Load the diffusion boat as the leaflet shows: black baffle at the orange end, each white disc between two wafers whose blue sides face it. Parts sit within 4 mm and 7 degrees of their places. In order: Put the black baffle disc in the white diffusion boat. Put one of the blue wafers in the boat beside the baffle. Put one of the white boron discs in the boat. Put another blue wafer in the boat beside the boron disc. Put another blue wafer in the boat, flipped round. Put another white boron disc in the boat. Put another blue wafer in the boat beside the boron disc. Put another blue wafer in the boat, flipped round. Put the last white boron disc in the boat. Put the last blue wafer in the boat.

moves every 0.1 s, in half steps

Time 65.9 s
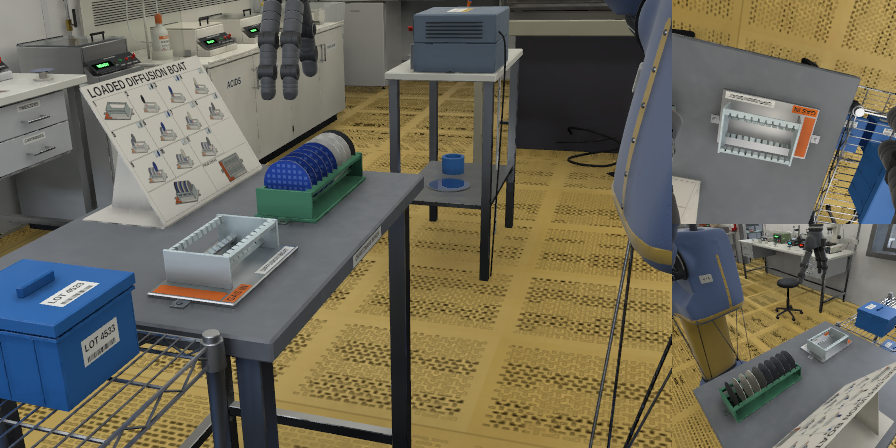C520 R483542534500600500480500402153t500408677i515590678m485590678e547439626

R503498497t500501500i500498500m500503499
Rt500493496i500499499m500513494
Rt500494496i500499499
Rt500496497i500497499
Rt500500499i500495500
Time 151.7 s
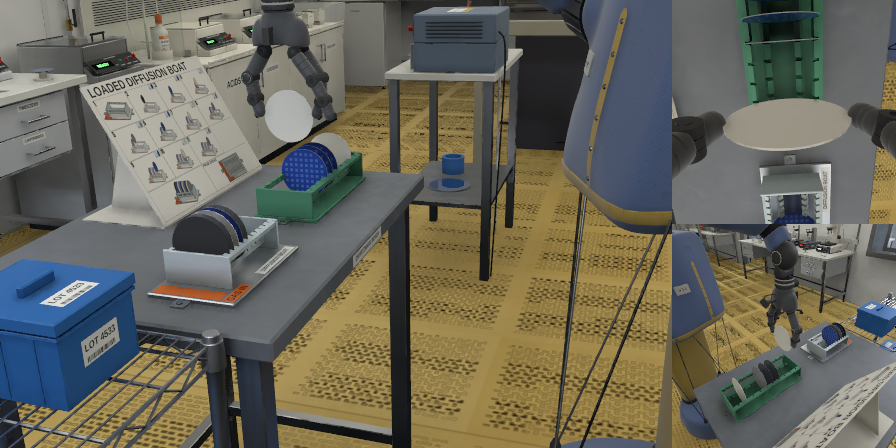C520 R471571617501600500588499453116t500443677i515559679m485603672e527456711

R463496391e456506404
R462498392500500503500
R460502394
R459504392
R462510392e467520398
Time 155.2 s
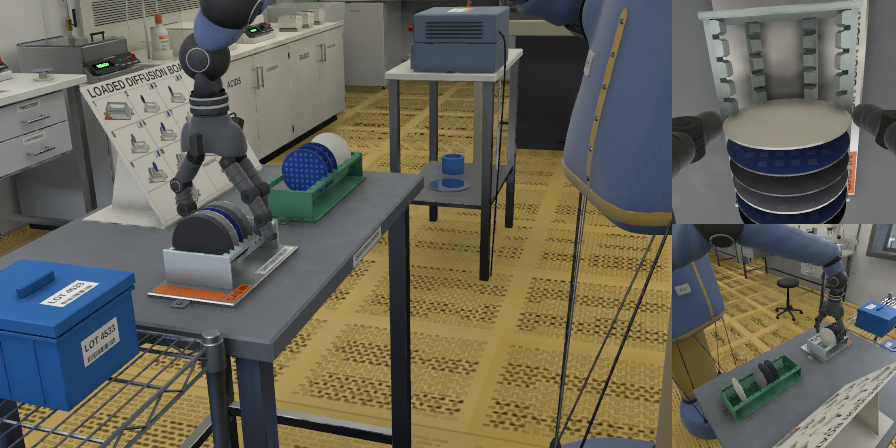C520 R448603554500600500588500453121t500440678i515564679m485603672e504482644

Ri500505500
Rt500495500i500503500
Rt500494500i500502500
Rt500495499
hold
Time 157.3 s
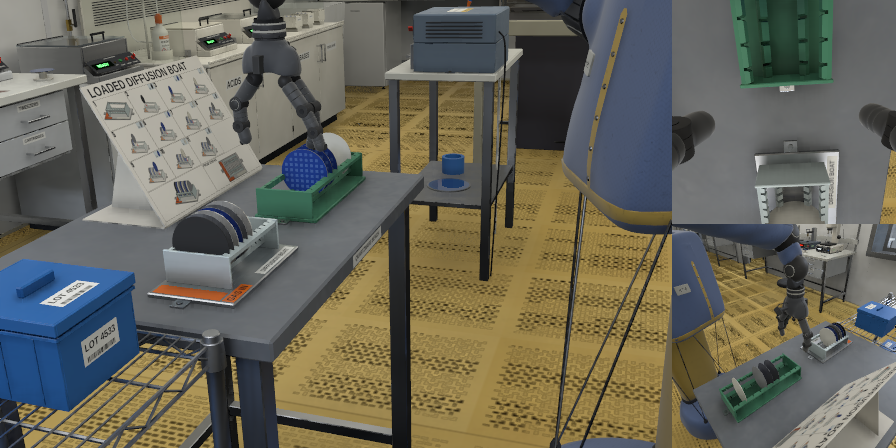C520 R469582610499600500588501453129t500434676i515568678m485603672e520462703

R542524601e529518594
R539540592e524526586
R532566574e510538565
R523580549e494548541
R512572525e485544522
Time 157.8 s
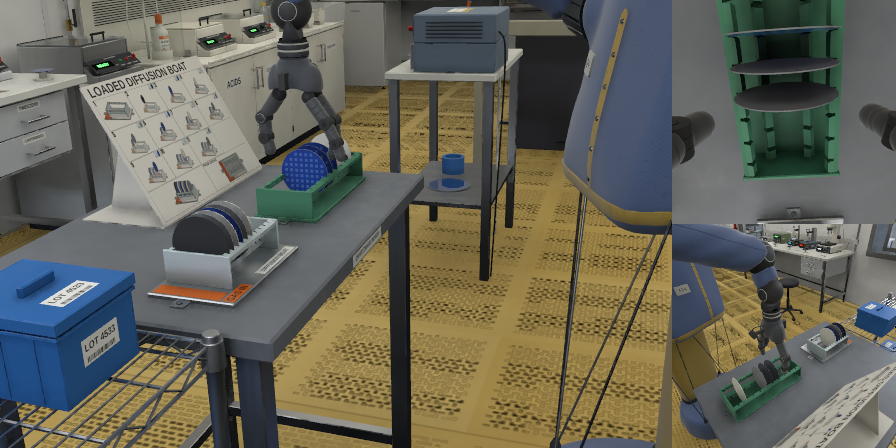C520 R476594631499600500588501453129t500434676i515568678m485603672e524470723

R506552506e483534509
R503526497e489520500
R503508497500500500500
hold
hold
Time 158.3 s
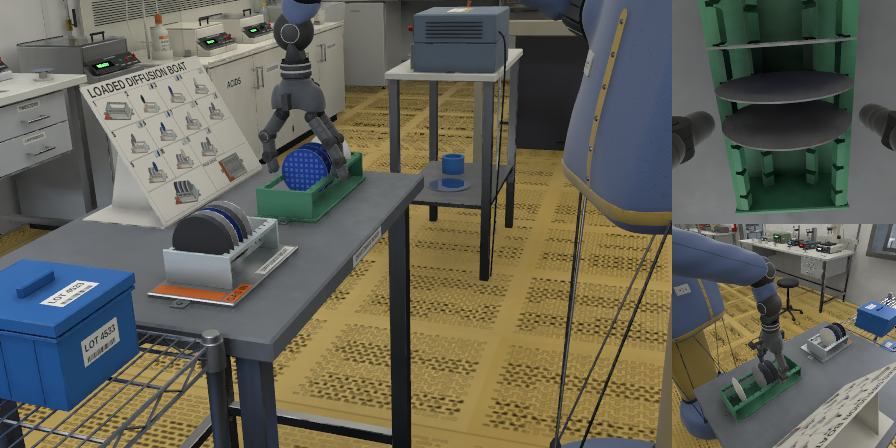C520 R477603634500600500588500453129t500434676i515568678m485603672e522474723

hold
hold
hold
R500496497
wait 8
R503498500
R503500500
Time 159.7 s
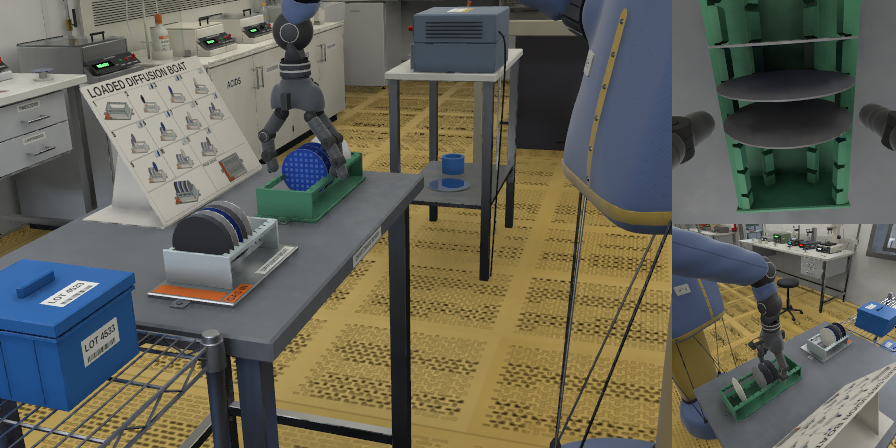C520 R477603633500600500588500453129t500434676i515568678m485603672e522474723

hold
hold
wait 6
Rt500508501i500493501
hold
Rt500508501i500493501
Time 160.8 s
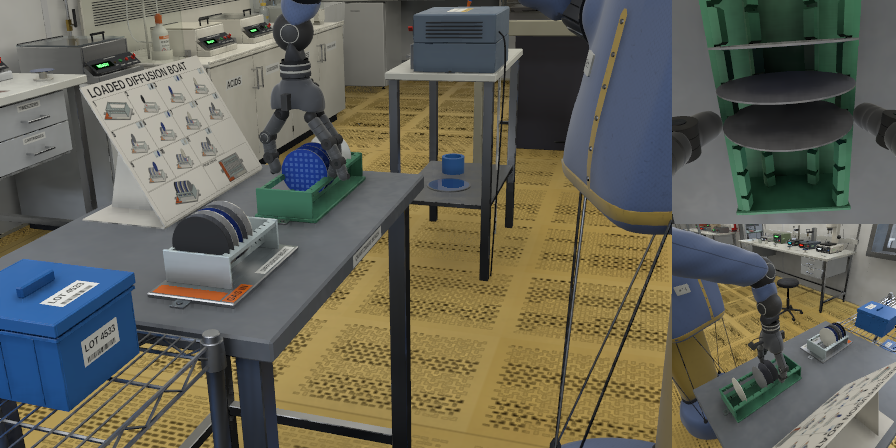C520 R477604634500600500588500453119t500441677i515562679m485603672e522474723

Ri500493500
Rt500503500
Ri500493501
Rt500503500i500493500
Rt500504500
Rt500505500i500493500
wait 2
R503486497
R503474497
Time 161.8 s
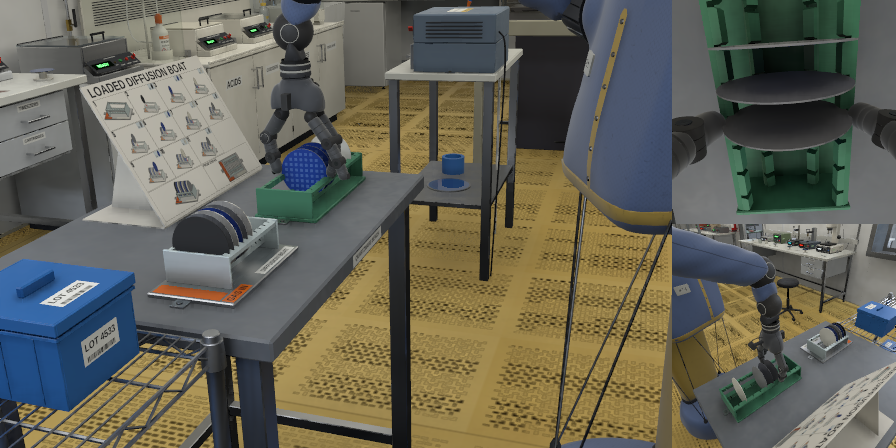C520 R477603634500600500588500453116t500443677i515559679m485603672e523474723

R501478499
R501490499
hold
hold
R503476497
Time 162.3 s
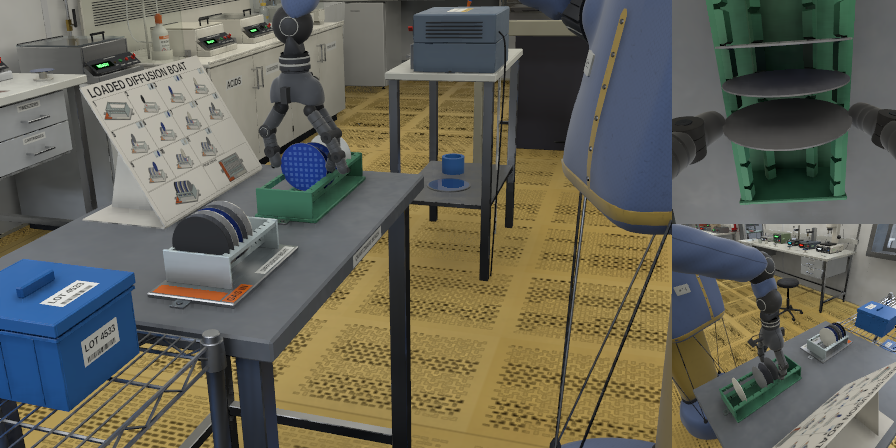C520 R477600634500600500588500453116t500443677i515559679m485603672e523472724

R501452496
R500422489e521460495
R494408478e521452481
R486426454e500464459
R477462431e477484440
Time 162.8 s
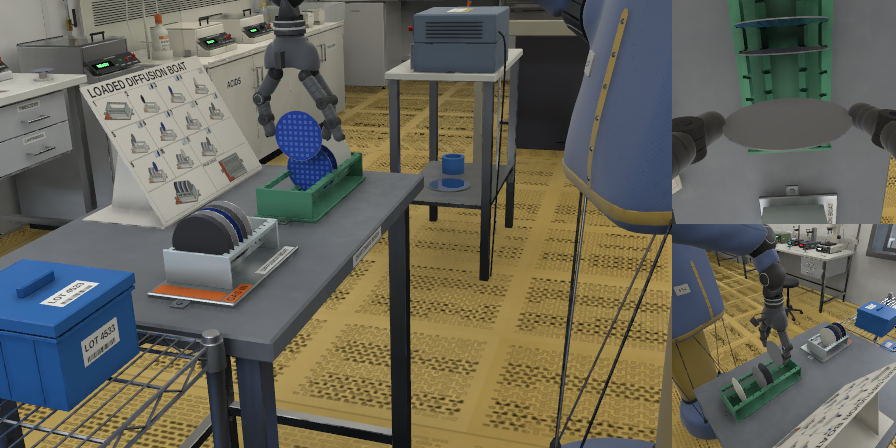C520 R475582627500600500588500453116t500443677i515559679m485603672e527463720

R466488410e460496418
R462496398e455504408
R462498392e455508402
R462496392e459510401
R463496393e465512401
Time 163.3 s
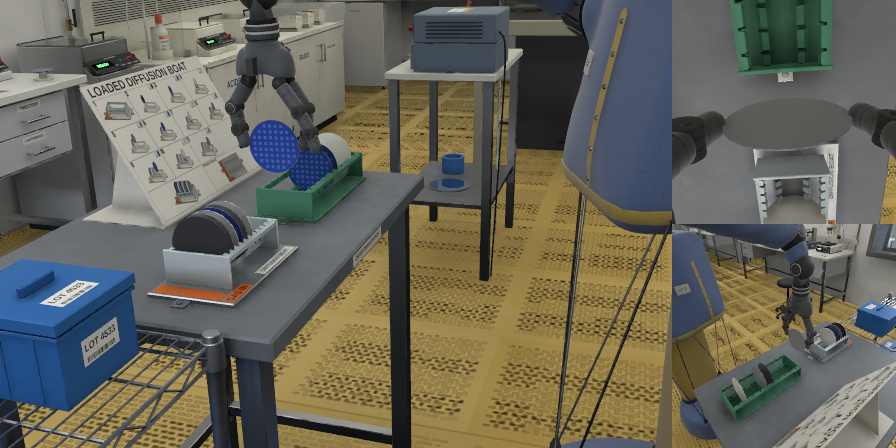C520 R465582601501600500588500453116t500443677i515559679m485603672e517462695

R463498393e467514398
R462498392500502503500e470516395
R460498391e473518395
R462506392e477524393
R462514395e479530394
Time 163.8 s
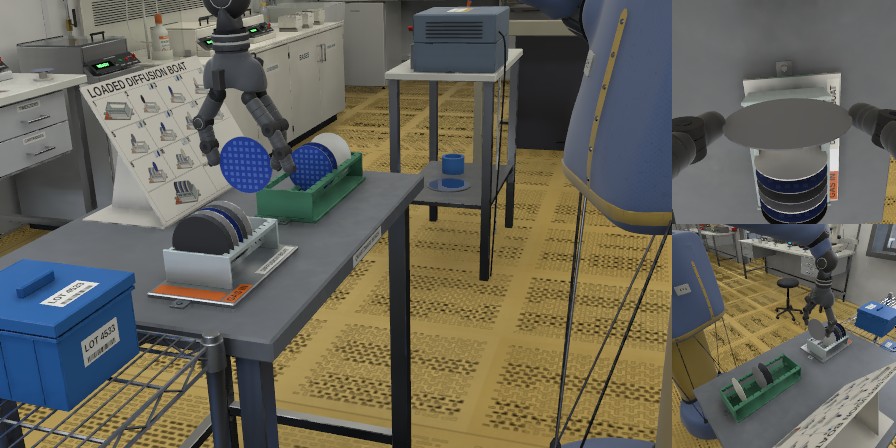C520 R455583572501600501588500452116t500443677i515559679m485603672e511466666

R466534405e478542402
R472554419e476552414
R482560447e479550444
R492550473
R498526493
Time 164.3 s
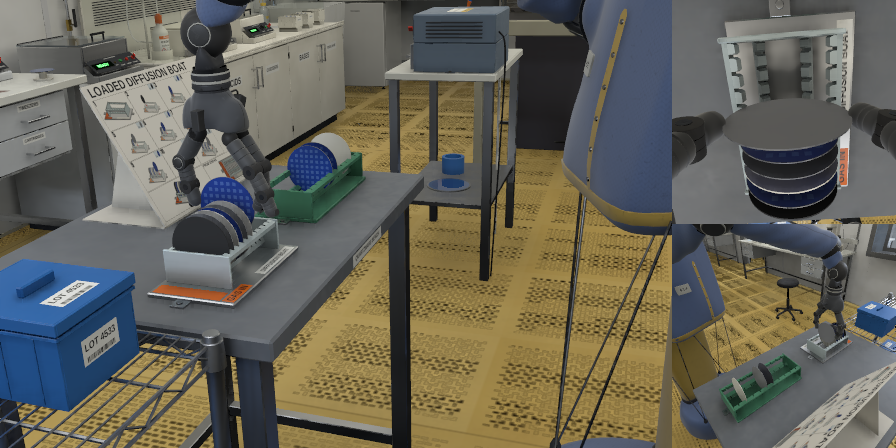C520 R449596557501600501588500452116t500443677i515559679m485603672e506476647

hold
hold
hold
hold
hold
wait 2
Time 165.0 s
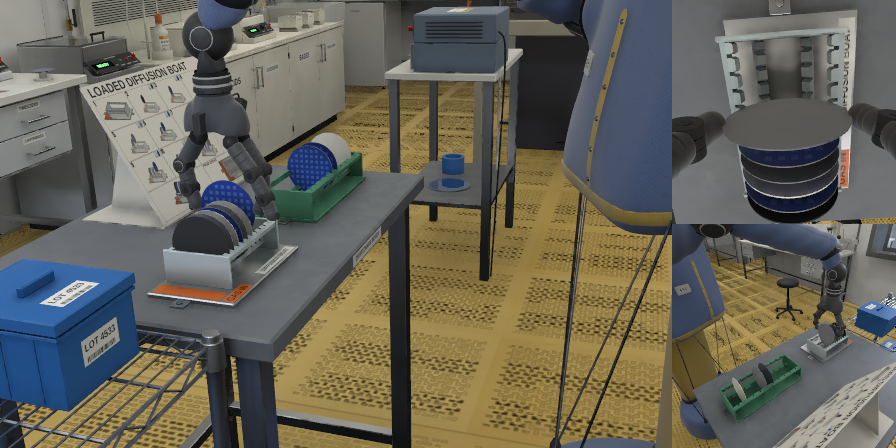C520 R449596557500600500588500452116t500443677i515559679m485603672e506477648

hold
R503510497
R501522499
R501528499
R501524499
R503520497
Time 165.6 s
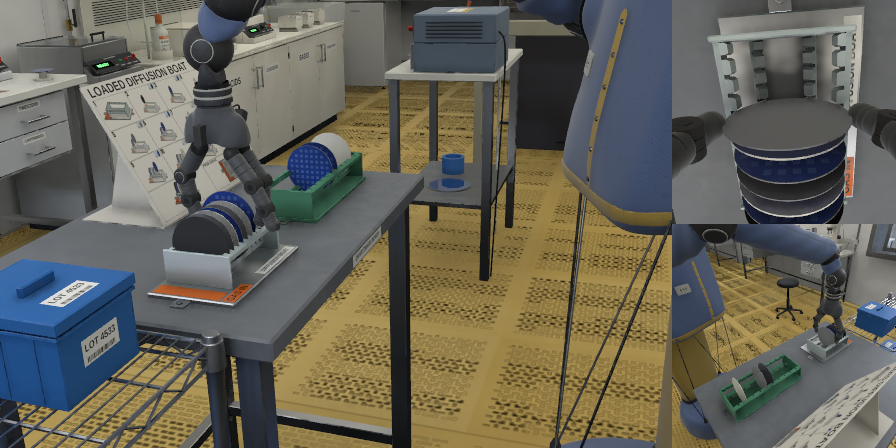C520 R449601557500600500588500452116t500443677i515559679m485603672e504480648

R503514497
R501506499
hold
hold
hold
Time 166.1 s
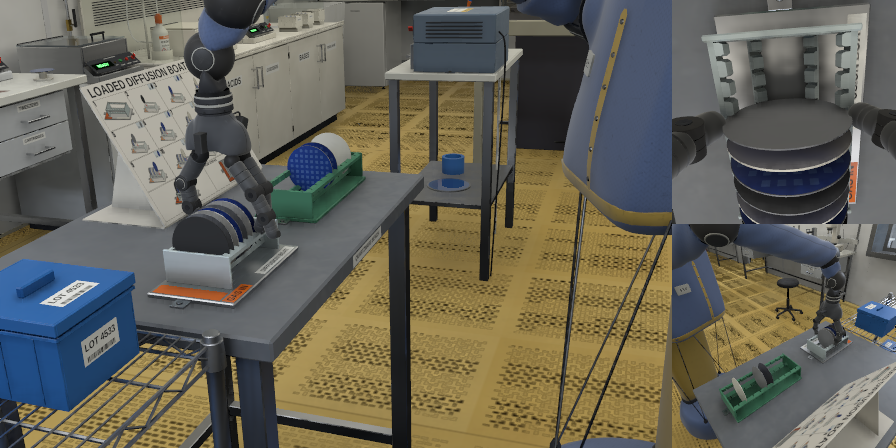C520 R449604557500600500588500452116t500443677i515559679m485603672e504481648

hold
Rt500497500i500506499
Ri500507499
Rt500497500i500507499
Rt500496500i500505500
Rt500494500
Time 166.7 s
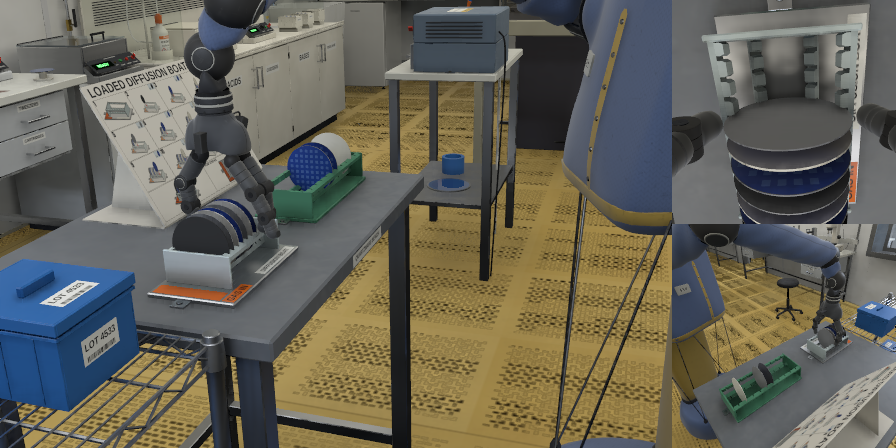C520 R449603557500600500588500452123t500439677i515567678m485603672e504481648

Rt500494500i500502500
hold
Rt500498499
hold
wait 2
R504498498t500501500
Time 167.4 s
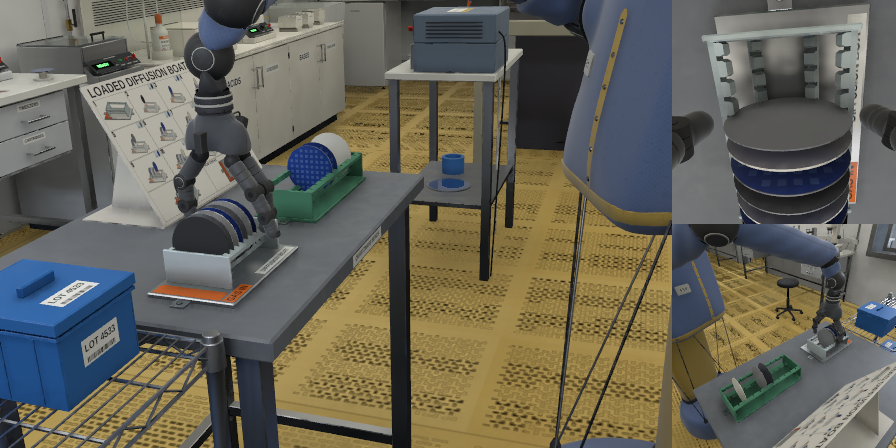C520 R449603557500600500588500452130t500433676i515568678m485603672e504481648

hold
hold
hold
R504480501500496500500
R507460507500490500500
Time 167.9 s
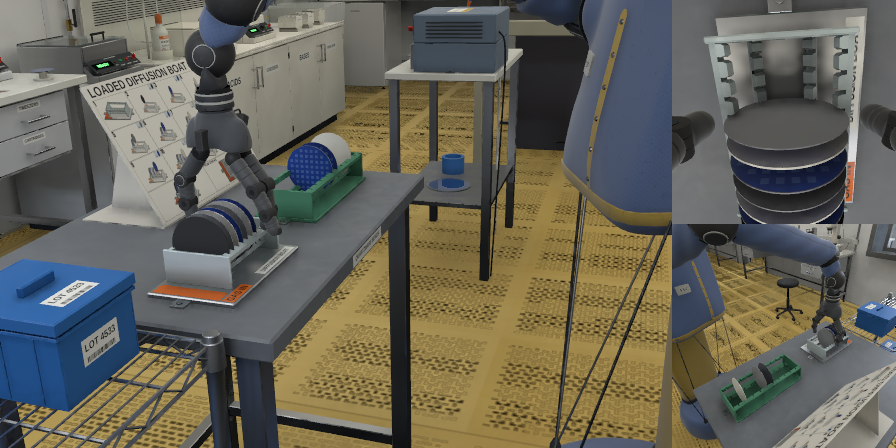C520 R450601558500600500589500454129t500434676i515568678m485603672e504481648

R515436525500470500500
R524426545500448500500e531430537
R533428564500428500500e538420553
R539444575501414499500e540428560
R540464580500408497500e539438564
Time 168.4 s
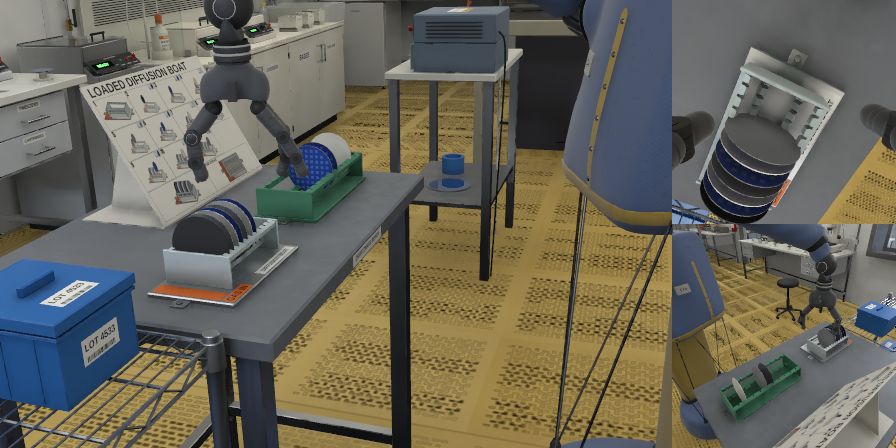C520 R457585573499600500599501511129t500434676i515568678m485603672e513463660

R540478582500408497500e540444563
R539488584501408499500
R542494584501408499500
R539496584501408499500
R539498587501408499500e541460555
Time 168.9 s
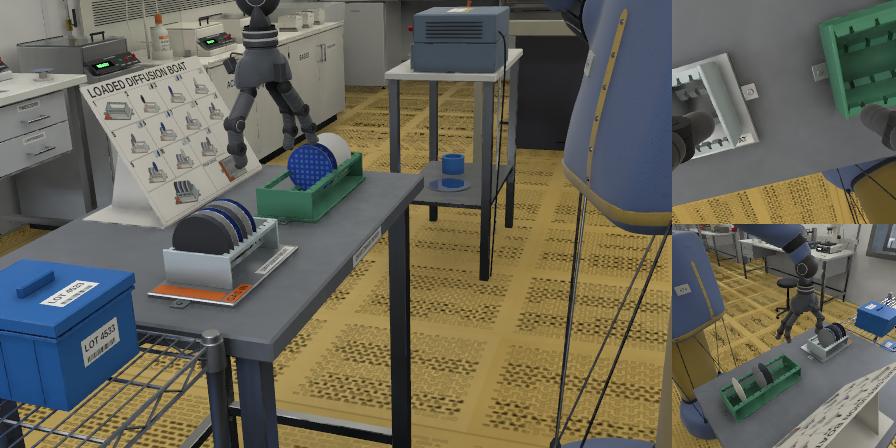C520 R466584596499600500558500582129t500434676i515568678m485603672e524449677

R539498587501408499500e544460553
R539496587500408497500e544462550
R536496587500408497500e544464550
R535500588500408500500e544468547
R533506587500408500500e541474544
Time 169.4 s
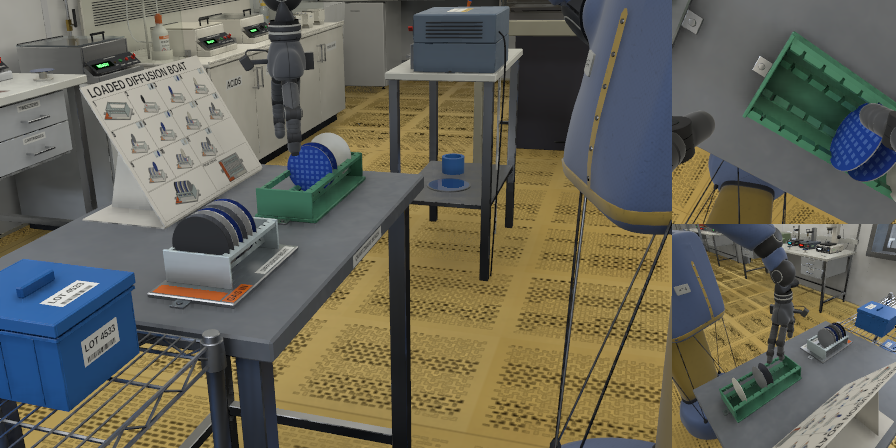C520 R474584617500600499485501599129t500434676i515568678m485603672e536438691

R533510587501408499500e536478540
R531522584501412499500e529486536
R528534578500416500500e515504545
R526552569500426500500e493532557
R521568556501440501500e471554560
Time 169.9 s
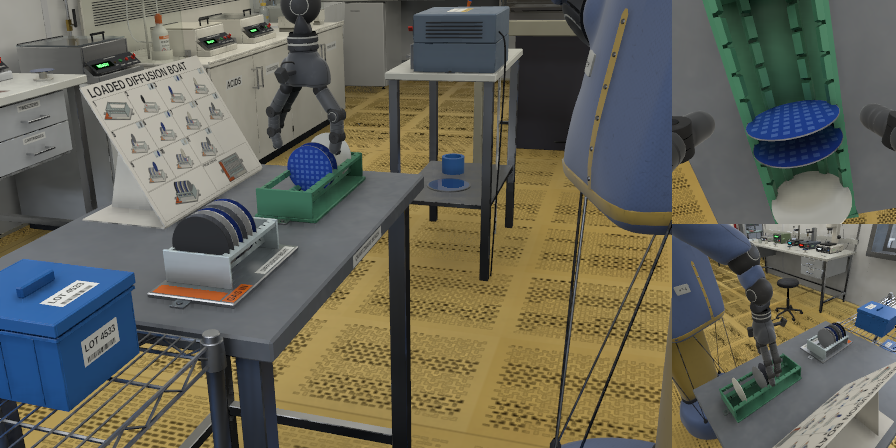C520 R481592638500600499420501560129t500434676i515568678m485603672e542436704

R512568534503464500500e459564552
R506552511501486499500e459564541
R503526497e472544526
hold
R503496497501500501500
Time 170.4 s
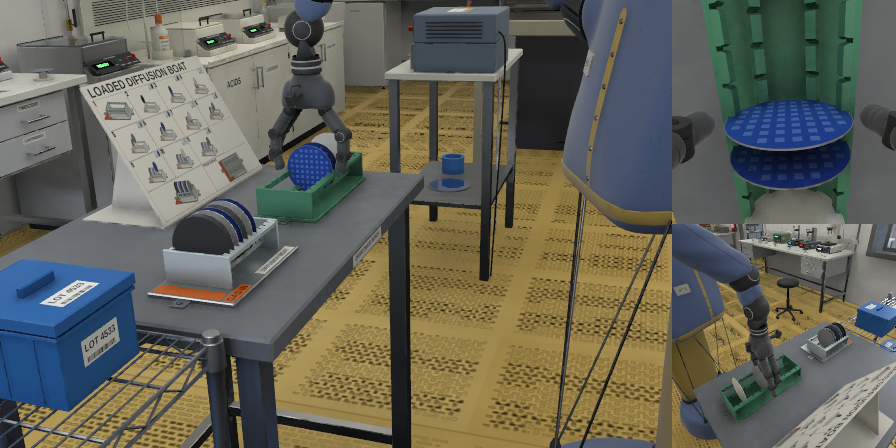C520 R482603643501600500411501546129t500434676i515568678m485603672e535448713

hold
hold
hold
hold
hold
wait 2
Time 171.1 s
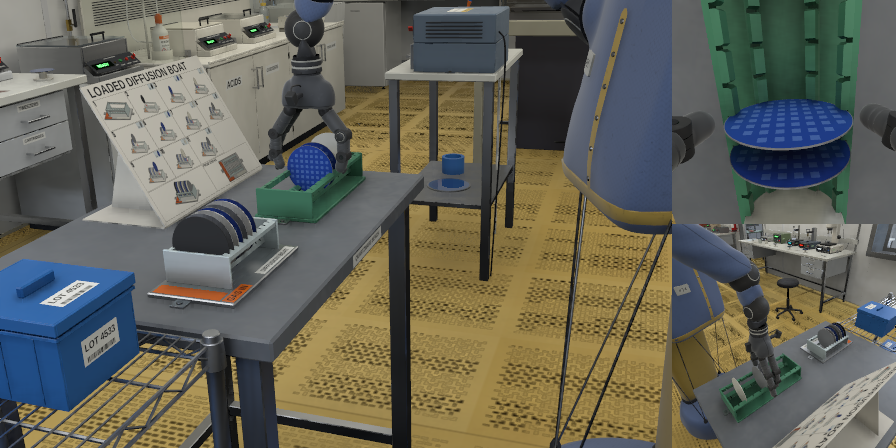C520 R482603643500600500411500546129t500434676i515568678m485603672e535448712

hold
Rt500501499i500496500
Rt500508501i500493501
Rt500508501i500493501
Rt500508501i500493501
Ri500494500
Ri500494500
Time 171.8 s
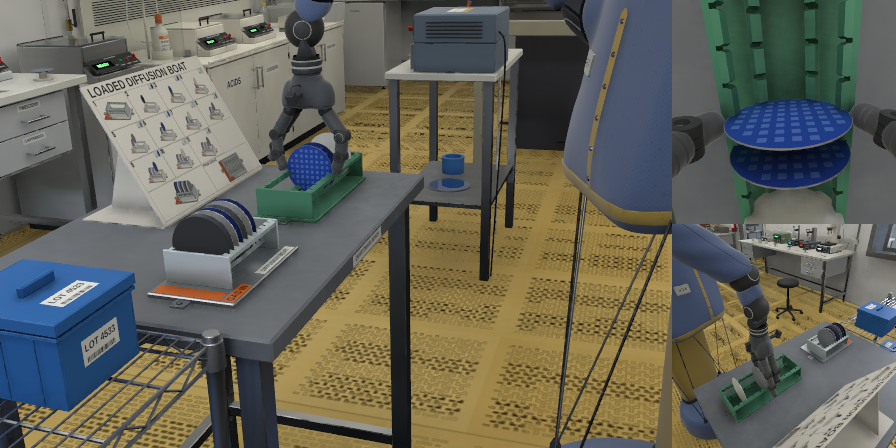C520 R482603643500600500411500546117t500443677i515560679m485603672e535448712

Rt500502500i500493501
Rt500503500
hold
Ri500494500
Rt500504500
hold
R503496497
R503486500e499516521
R503476500e501522537
R501480499e499520530
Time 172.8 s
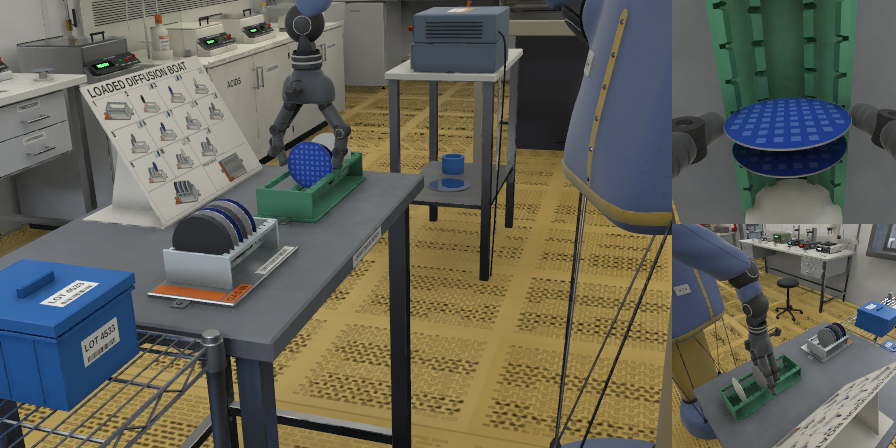C520 R482601643500600500411500546116t500443677i515560679m485603672e536449716

hold
hold
hold
R503478497e502510521
R504456498500502500500e505518538
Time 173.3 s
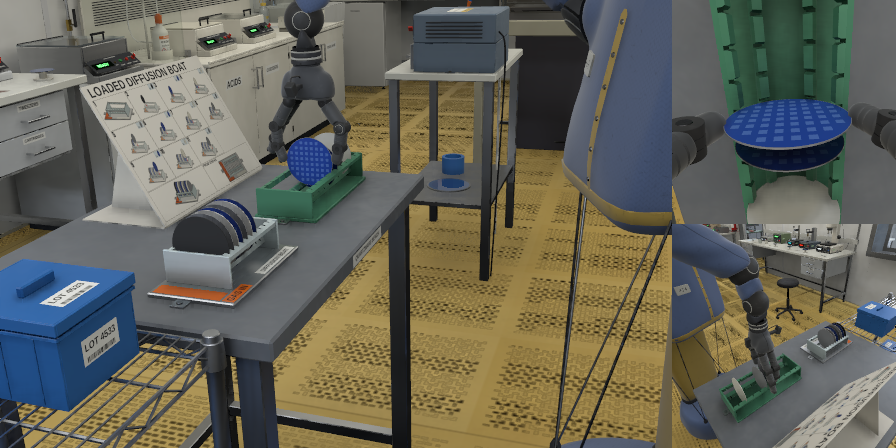C520 R482598643500600500411500546116t500443677i515560679m485603672e536451718

R501430493500508500500e507528551
R497416480500518500500e500534544
R486418454500546500500e486522503
R478432427501576499500
R473450409501590499500
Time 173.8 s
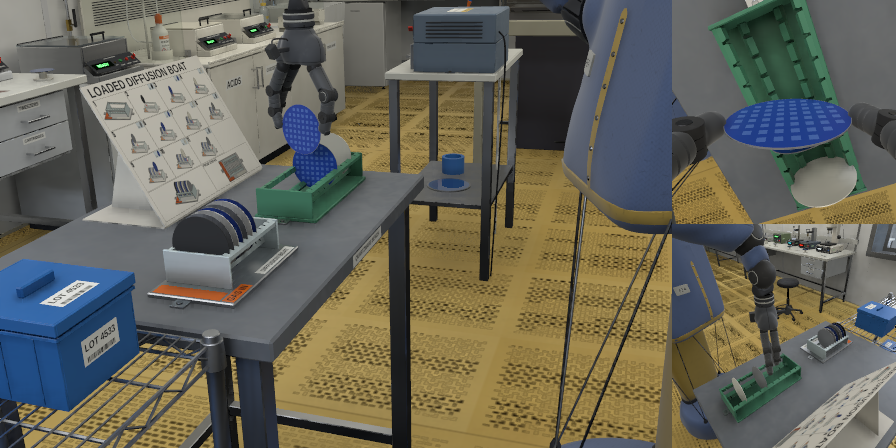C520 R480581635500600499431501572116t500443677i515560679m485603672e535455723

R472464407503594500500
R472478410503594500500e454512432
R471484412500594500500e454516432
R471490414499590501500e460512432
R471492417500586503500e464510430
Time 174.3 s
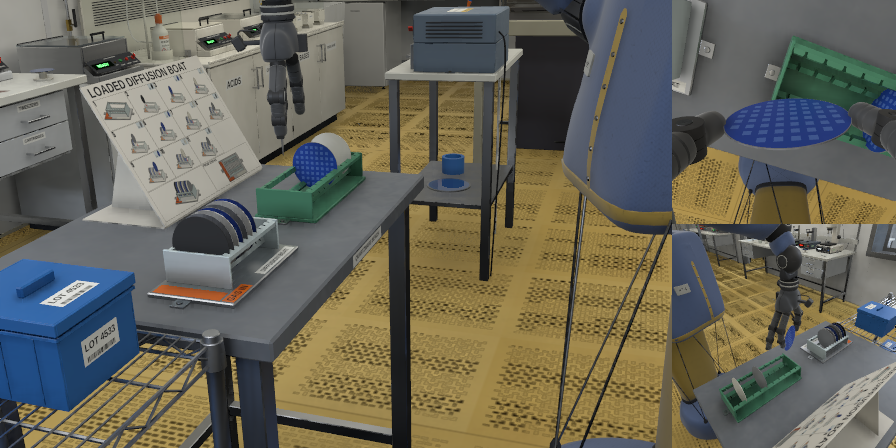C520 R471575610500600500516500599116t500443677i515560679m485603672e524456704

R471496414501588501500e461520427
R468500412500592500500e457532429
R465506412499594501500e454538429
R465510415500594503500e456542428
R465516415500594503500e457548426
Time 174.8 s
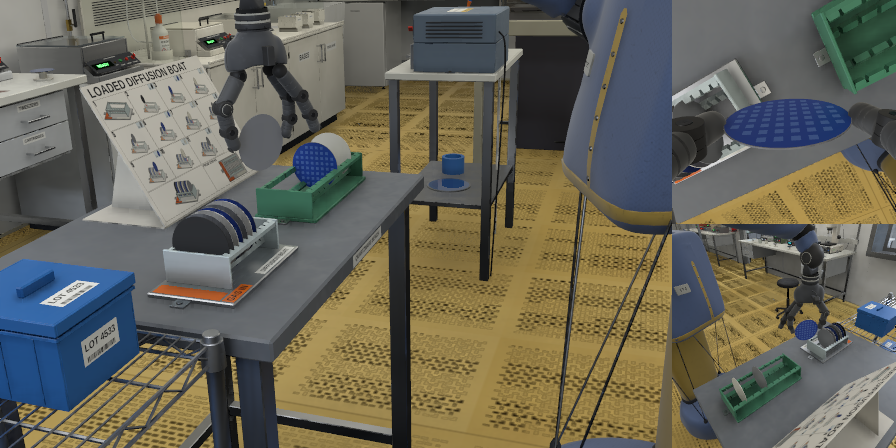C520 R463576587501600500584499554116t500443677i515560679m485603672e514463684

R465520415500594503500e460552423
R465526417500592503500e468540417
R465532420500590503500e476530414
R467544425500586503500e483522413
R470560430500582503500e479540420
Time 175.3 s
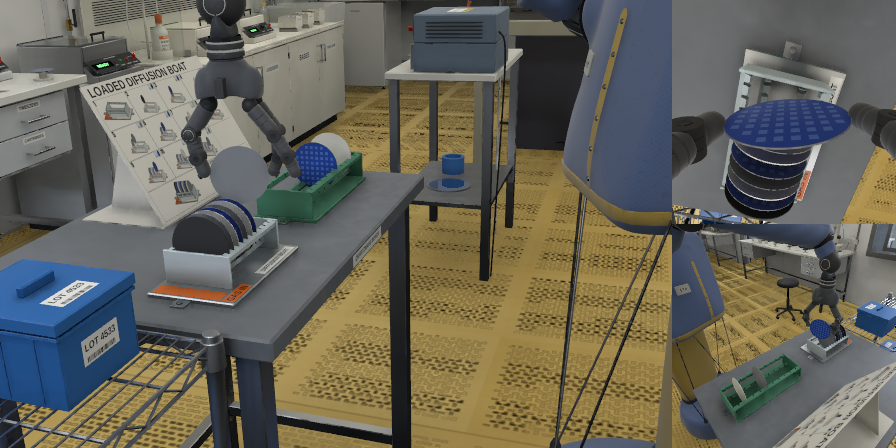C520 R453586567501600501597500475116t500443677i515560679m485603672e507472662

R477560448499560501500e477552445
R488552472499534501500
R497530492
R503510497
R503498500499500501500
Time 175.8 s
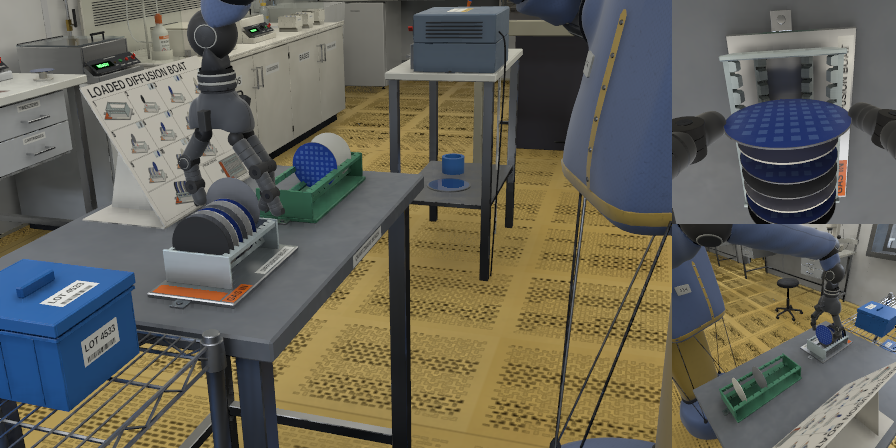C520 R451596561500600500589500454116t500443677i515560679m485603672e504480654

hold
hold
hold
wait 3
R503500497
R503510497
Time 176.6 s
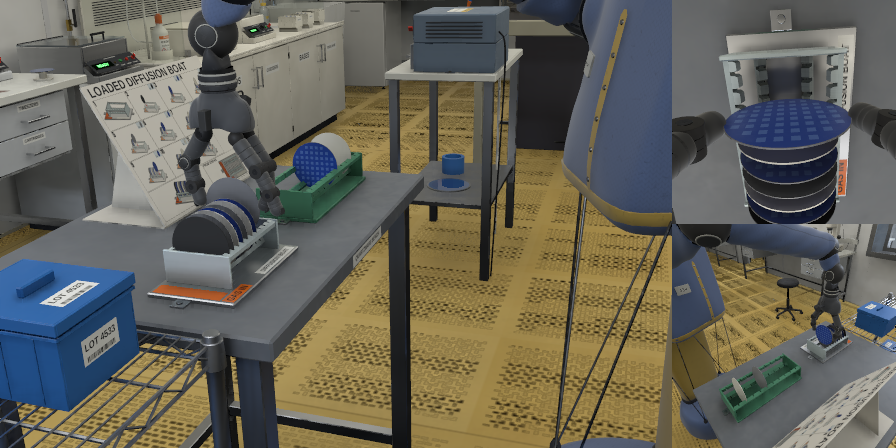C520 R451596561500600500589500453116t500443677i515560679m485603672e504481655

R501522499
R501526499
R501522499
R504518498
R504514498
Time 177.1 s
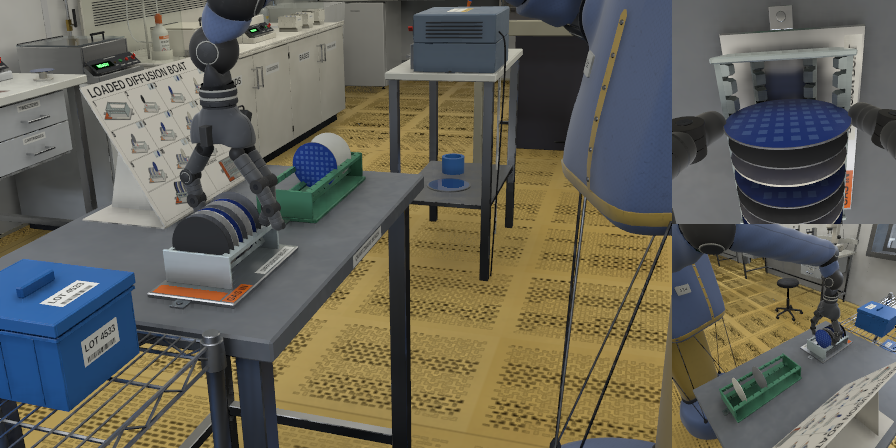C520 R451602561500600500589500454116t500443677i515560679m485603672e502484655

R501508499
hold
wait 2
Rt500497500i500507499
hold
Rt500496500i500507499
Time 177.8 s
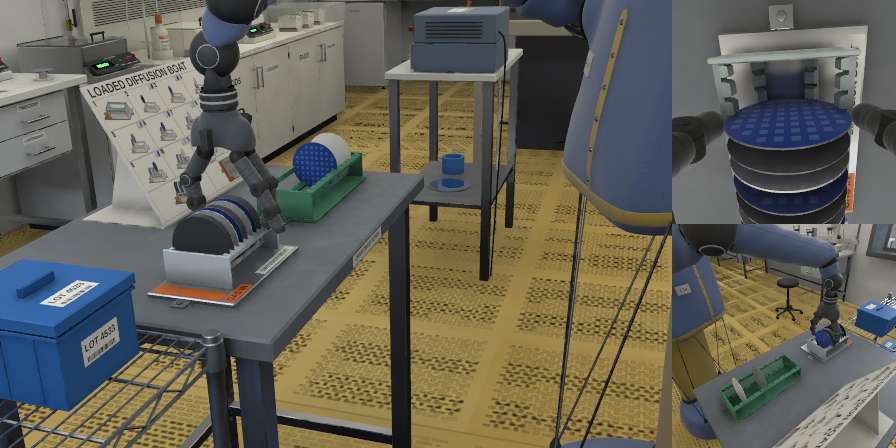C520 R451603561500600500589500454120t500441677i515564679m485603672e502485655

Rt500497500i500504500
Rt500494500i500503500
Rt500494500
hold
Rt500498499
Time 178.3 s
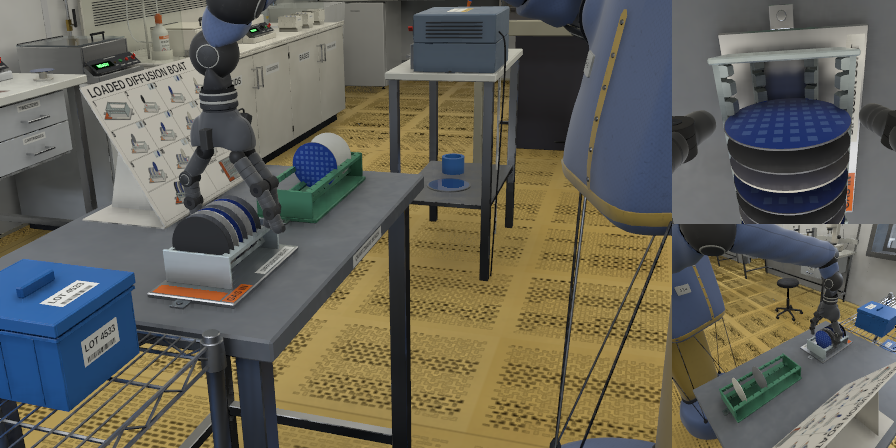C520 R451603561500600500589500453129t500434677i515568679m485603672e502485655

Rt500499499
hold
Rt500500499
hold
R504494498t500501500
R504480501t500501500
R506460508
R514438529
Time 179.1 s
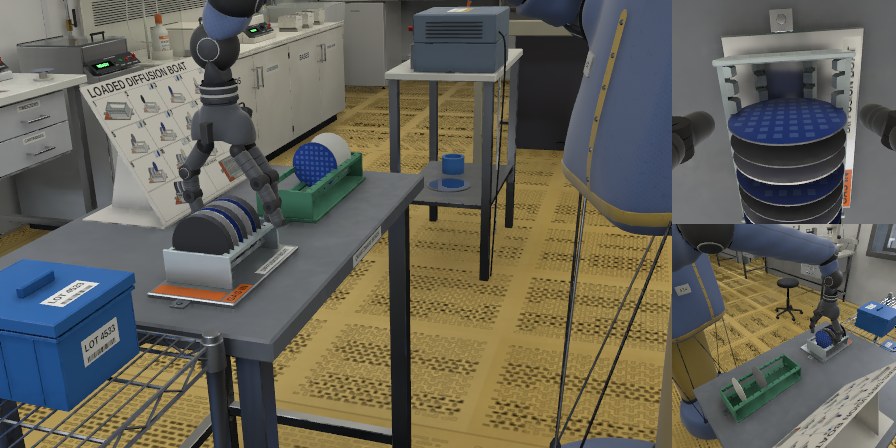C520 R451599562500600500589500453129t500434676i515568679m485603672e503483656

R524426550e520452549
R530430573e523450569
R535444583e530444576
R536460592e536444578
R539470595e535456583
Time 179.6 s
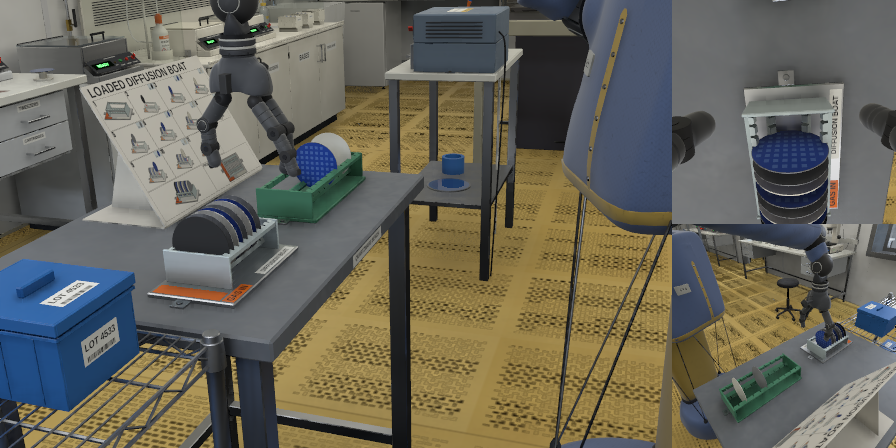C520 R458584581499600499589501454129t500435676i515568679m485603672e510468675

R541482597e529478591
R541490597e527490594
R541496599
R541496599
R541498599
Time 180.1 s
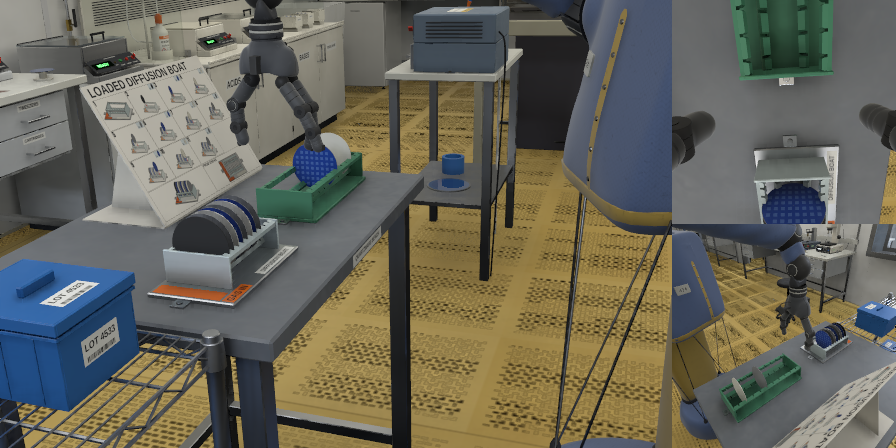C520 R468582608499600499589500454129t500435676i515568679m485603672e519464702

R542498598e538500588
R542498598e542500587
R541498597e545502586
R541498597e546508588
R541500599e549510588
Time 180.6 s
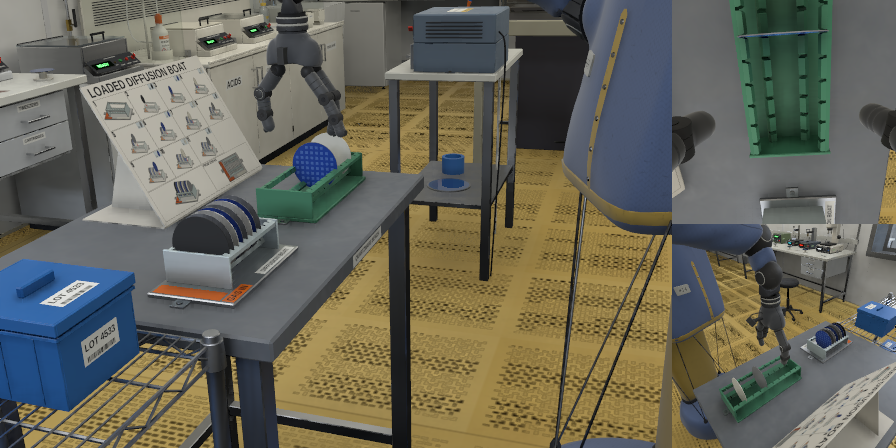C520 R477582634499600499589500454129t500435676i515568679m485603672e530464726

R539506598e549516585
R539514595e549522582
R539530589e545532578
R535546583e537540571
R529566569e519560562
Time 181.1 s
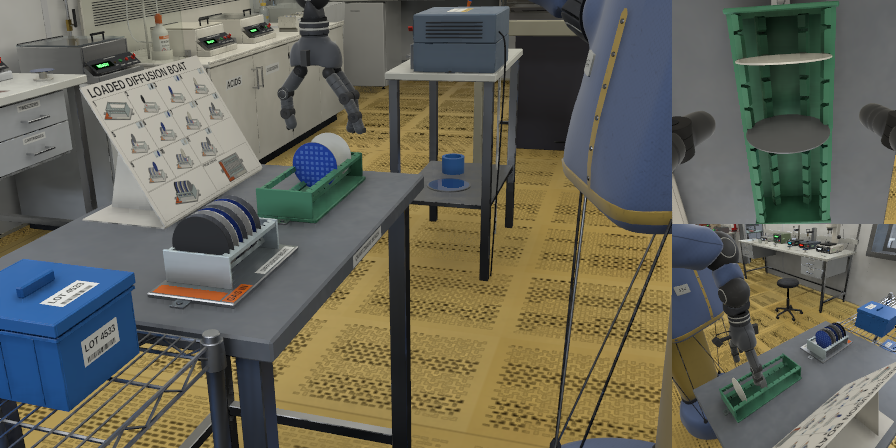C520 R486588660499600499589500454129t500435676i515568679m485603672e543470748

R523576549e504568551
R513566527e494554527
R506546508e490532510
R503522497
hold
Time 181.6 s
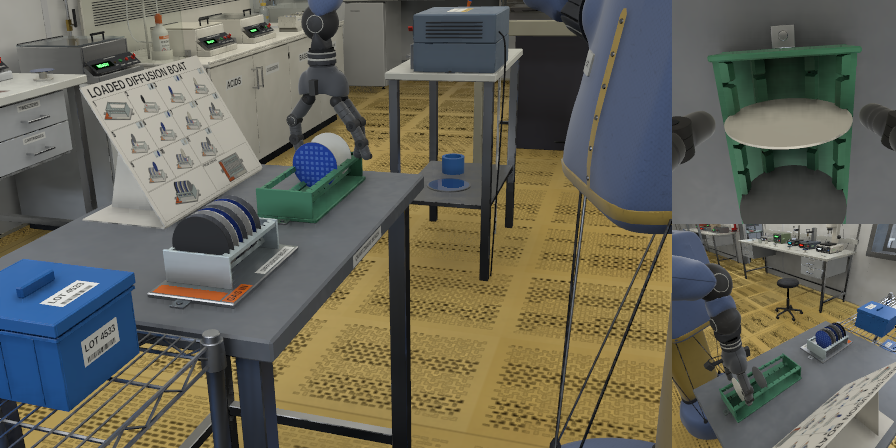C520 R489603667500600500589500454129t500435676i515568679m485603672e542481754

hold
hold
hold
hold
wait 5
Rt500505501i500493501
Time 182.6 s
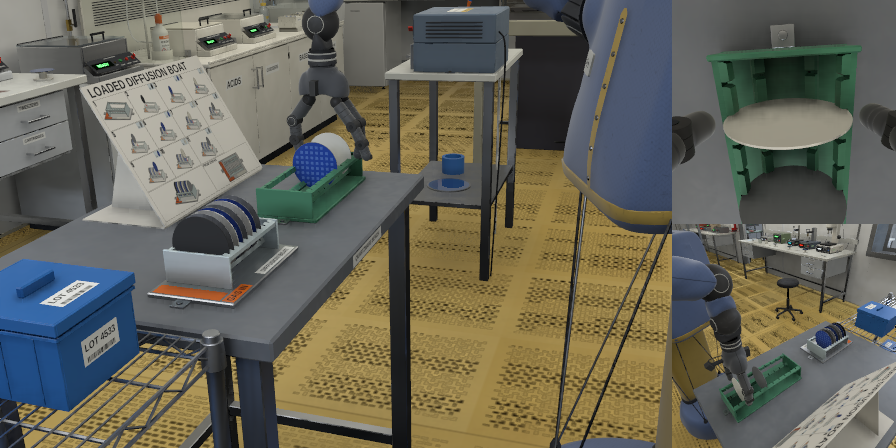C520 R489603667500600500589500454129t500435676i515568679m485603672e542481754

Rt500508501
Rt500508501i500493501
Ri500494500
Rt500503500
Rt500503500i500495500
Ri500494500
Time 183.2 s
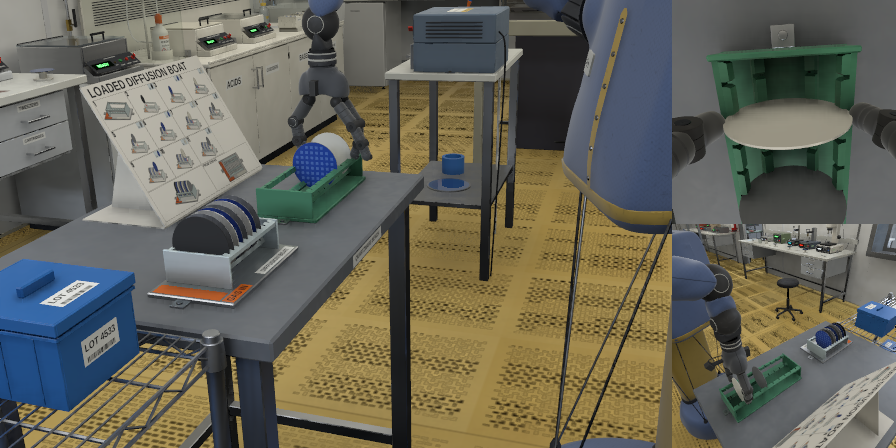C520 R489603667500600500589500454116t500443677i515560679m485603672e542481754

Rt500504500i500493500
hold
Rt500505500i500493500
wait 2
R504484498
R504474498
R503478497
hold
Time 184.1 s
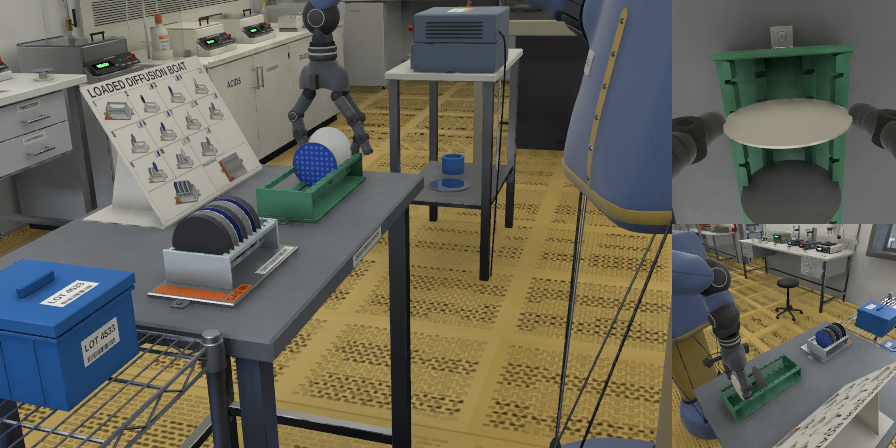C520 R489600667500600500589500454116t500443677i515559679m485603672e543479755

hold
hold
R501478499
R503454497
R503424494e523466499
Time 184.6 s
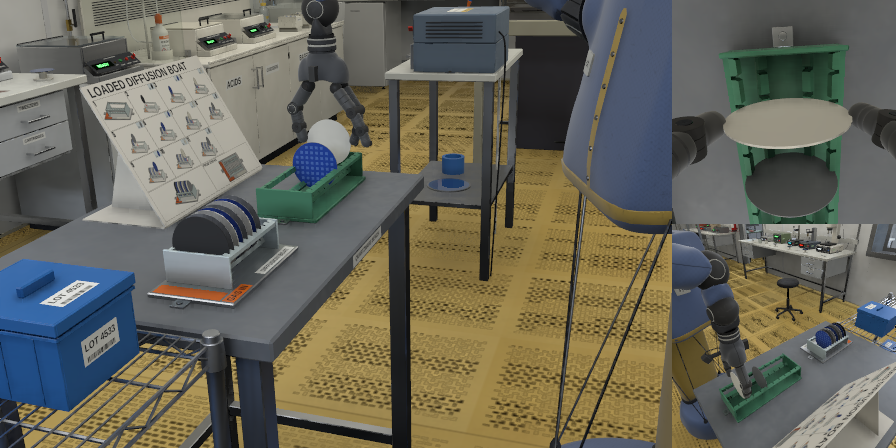C520 R489594667500600500589500453116t500443677i515559679m485603672e545478755

R500408489e522456491
R488406464e503452470
R477422437e479456447
R468448415e457464429
R463468405e447474422
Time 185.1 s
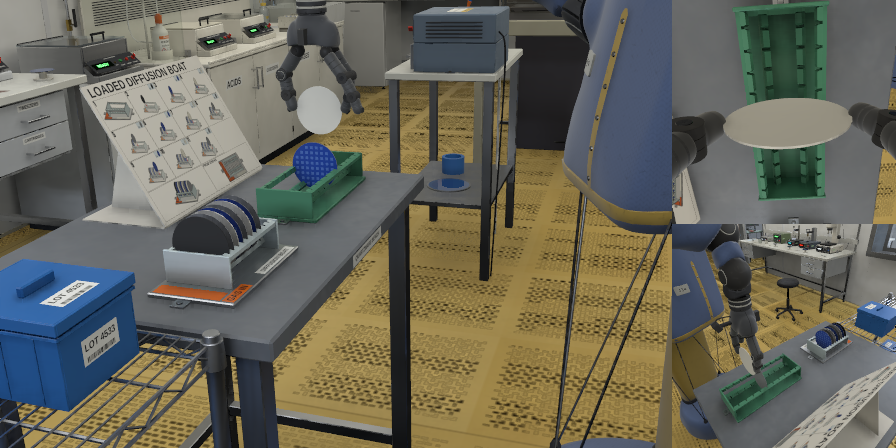C520 R484575653500600500589500454116t500443677i515559679m485603672e543465744

R463484399e443484418
R462494398e441492417
R465498398e443498415
R463496396e447500414
R463498396e450502414
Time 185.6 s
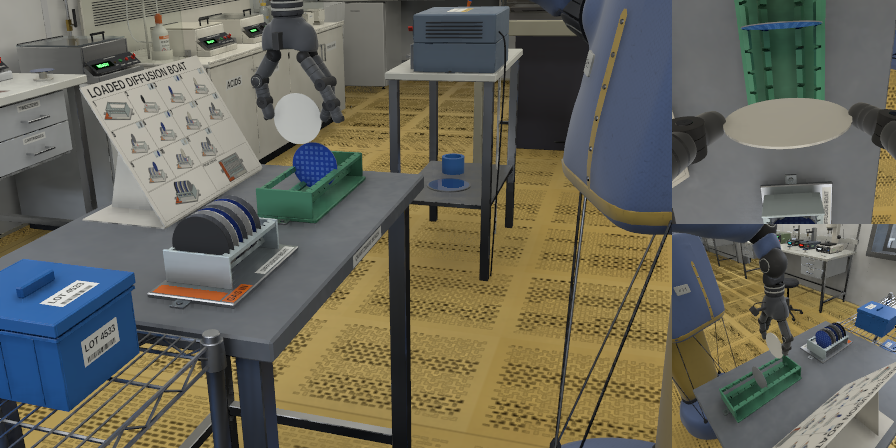C520 R474574626501600500589500453116t500443677i515559679m485603672e529462721

R462498398e452504411
R462496398e455504411
R465500398e458508408
R465504398e459512406
R463510399e462516403
